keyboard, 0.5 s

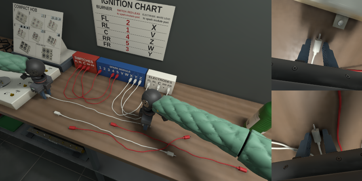R 99 650 417, 0 100 0, -30 0 -96, 28. L -503 649 602, -10 99 3, 29 0 96, 28. Base. Camera 663, 5 69 72, 100 -7 0

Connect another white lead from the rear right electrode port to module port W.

R> r4 x28 L> d1 r4 w1 x28
